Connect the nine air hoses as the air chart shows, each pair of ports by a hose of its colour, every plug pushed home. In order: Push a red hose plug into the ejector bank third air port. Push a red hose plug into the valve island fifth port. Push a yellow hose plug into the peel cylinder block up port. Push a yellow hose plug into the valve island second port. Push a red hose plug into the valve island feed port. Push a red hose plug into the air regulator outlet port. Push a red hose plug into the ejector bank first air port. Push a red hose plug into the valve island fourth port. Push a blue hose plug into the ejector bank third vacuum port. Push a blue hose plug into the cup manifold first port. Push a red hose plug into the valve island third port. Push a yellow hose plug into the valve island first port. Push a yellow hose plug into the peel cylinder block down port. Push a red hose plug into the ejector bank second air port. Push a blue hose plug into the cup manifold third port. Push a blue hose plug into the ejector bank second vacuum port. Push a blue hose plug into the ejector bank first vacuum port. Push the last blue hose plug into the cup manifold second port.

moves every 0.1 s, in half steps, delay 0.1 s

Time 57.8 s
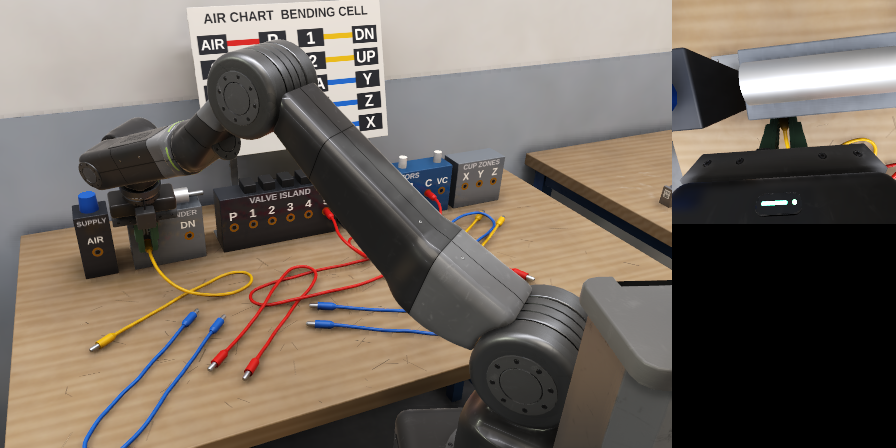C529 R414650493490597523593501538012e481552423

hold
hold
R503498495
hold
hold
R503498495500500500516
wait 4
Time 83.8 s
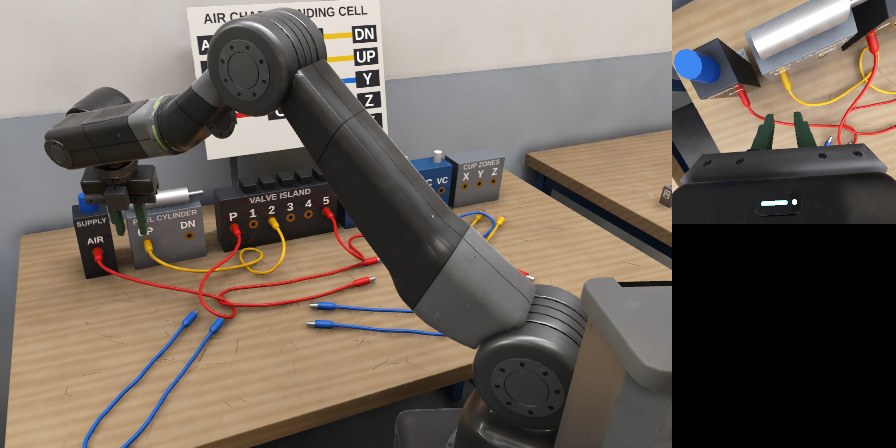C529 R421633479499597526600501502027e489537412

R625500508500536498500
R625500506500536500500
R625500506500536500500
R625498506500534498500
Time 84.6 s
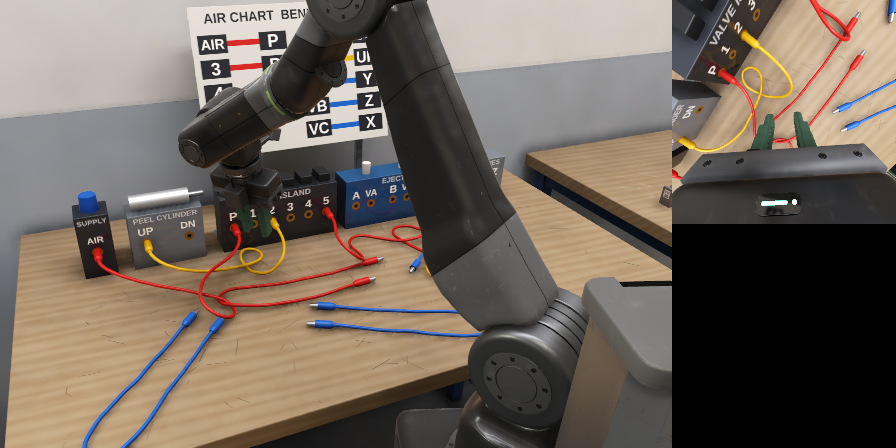C529 R475634482513597522587500450027e514520412

R625500504500536500500
R623500504500536498500
R619508505500538498500
R602538504500540500500
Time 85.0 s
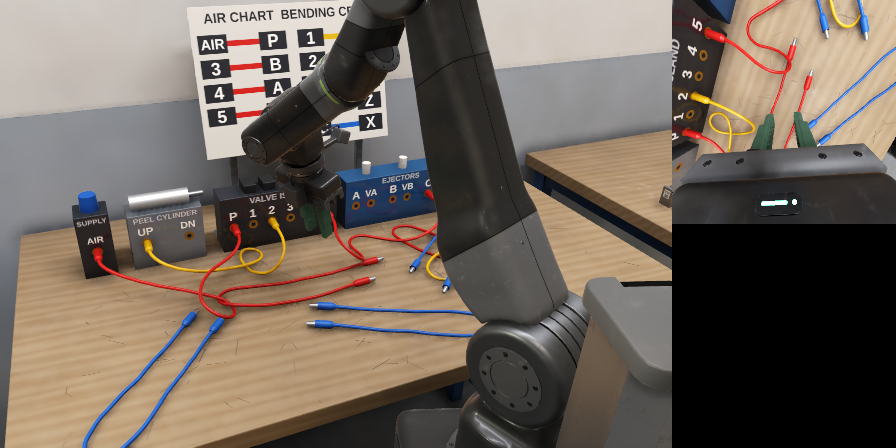C529 R505635483519597517567500426027e525516413

R578566502500540500500
R543570500500532498500
R514554498502520498500
R502528498502510500500
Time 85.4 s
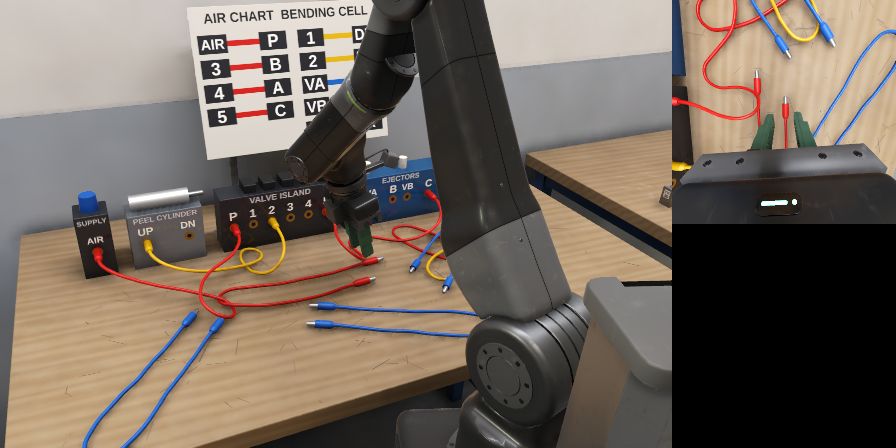C529 R516647484523597512548500413027e523521422

R502508498
R502498498500500500500
R502498498
R500502500
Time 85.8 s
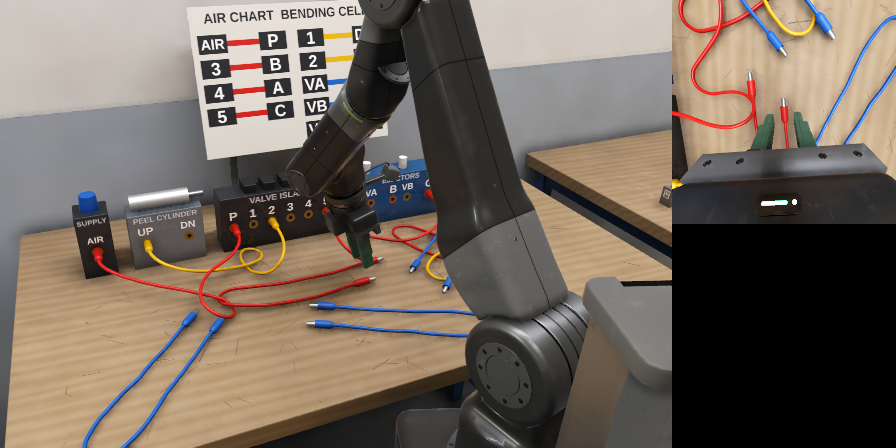C529 R516650483523597512546500411027e523521423

R502524500
R500546498
R500554498
R500550498500500500472
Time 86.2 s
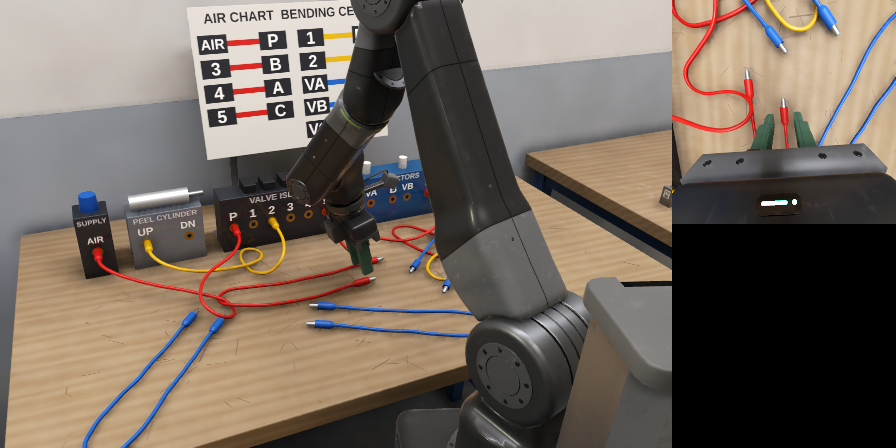C529 R515658484523596512546500411027e519526428

R502530498
hold
hold
hold
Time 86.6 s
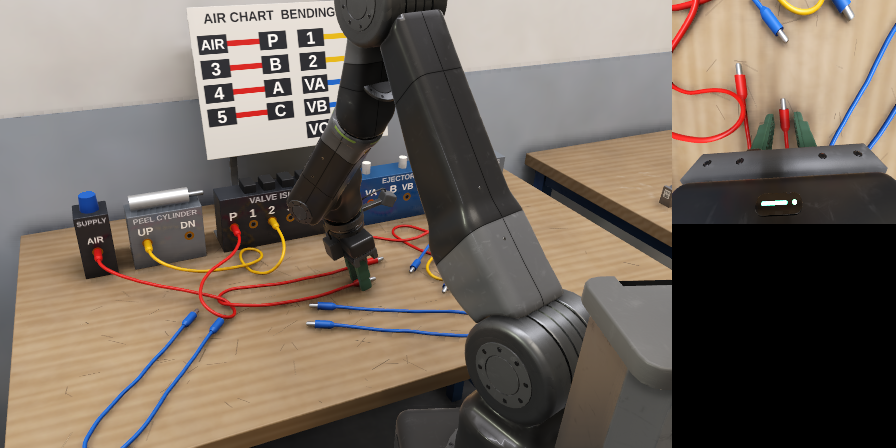C529 R515662484523596512546500411013e517528430

hold
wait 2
R502492500
R502470500500494500500
R502444500500484502500
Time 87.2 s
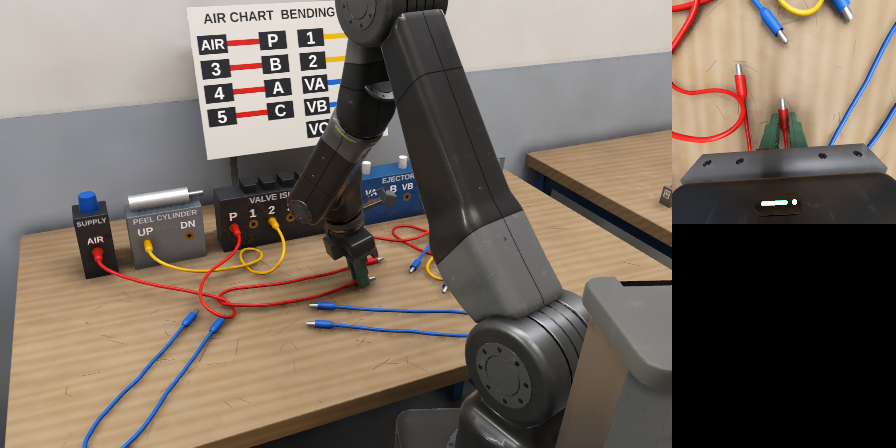C529 R515660484523596512548500412012e519526429

R501416508500458502500
R505402526500430500500
R511426561500416500500
R519462594500412500500
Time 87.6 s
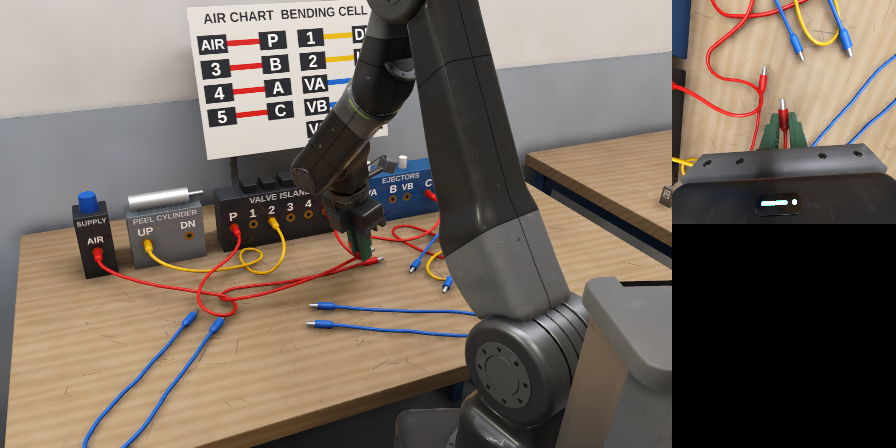C529 R516643488516597520577501436012e528518420

R523486614500414498500
R523496616502416498500
R514514611502416500500
R503532605500414500500
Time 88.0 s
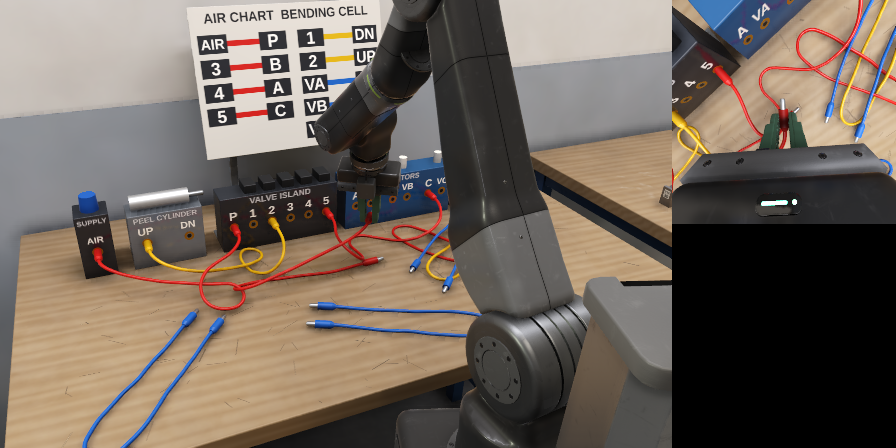C529 R520641513501597525600500495012e533523433

R493542585502430500500
R486540557502456500500
R487526529502480500500
R494510509
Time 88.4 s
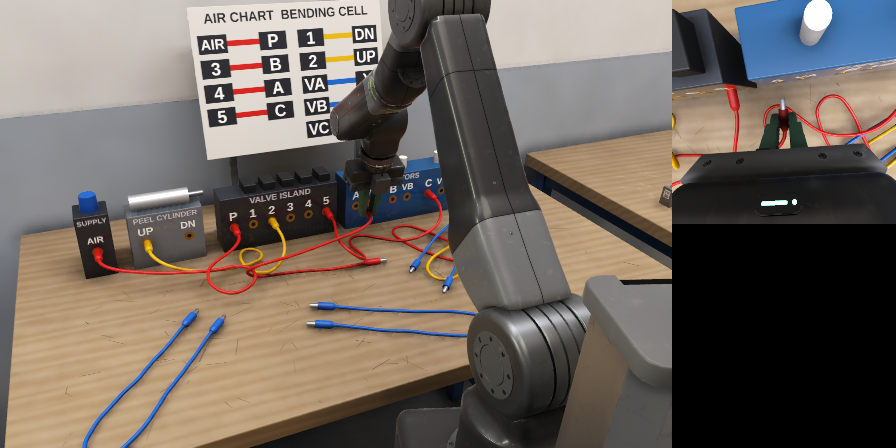C529 R518650529491597524593500538012e532533445

R500498500500498502500
hold
hold
hold
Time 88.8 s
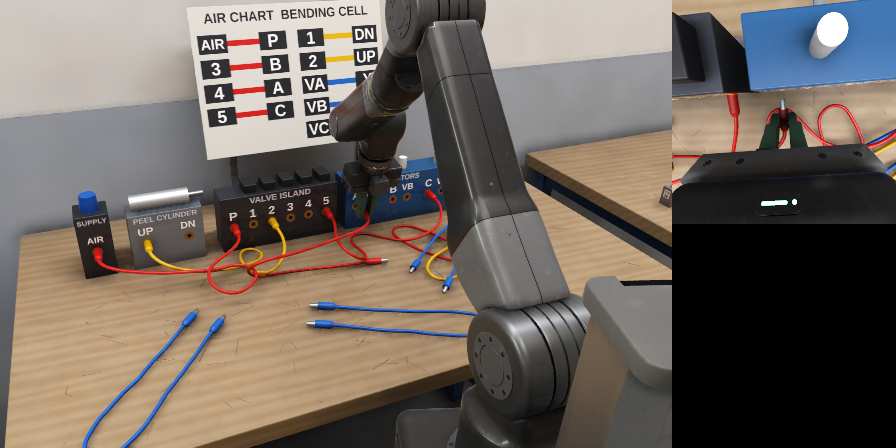C529 R518650530490597523592500539012e532534446

hold
hold
R500500498
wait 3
R501496504
R498496511502500498500
